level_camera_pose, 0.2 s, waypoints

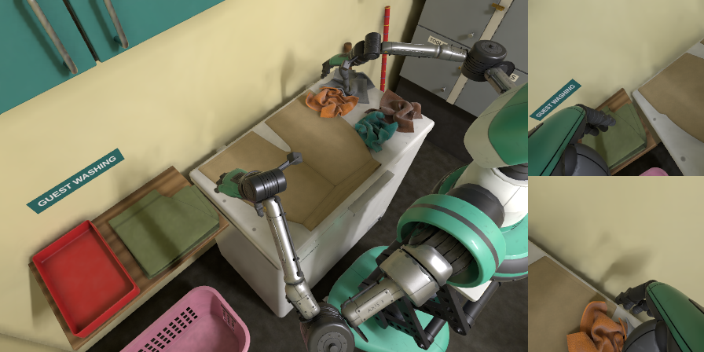R 230 851 996, 0 100 0, -68 -1 73, 96, tips 15 -8 124, 21 102 125, 4 103 125, -12 103 122, -28 101 104. L -79 740 438, 0 100 0, 68 0 -74, 96, tips 15 12 123, 21 -106 124, 4 -106 125, -13 -107 122, -28 -104 102. Base. Camera 1906, -3 83 56, 100 4 0
R557713499500600500432499573096t500500500i500500500m500500500r500500500l500500500 L480685359500600500568500426096t500500500i500500500m500500500r500500500l500500500 B500500500

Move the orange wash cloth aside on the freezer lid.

R559719506500600500432500574094t500501500m500499500r500498500
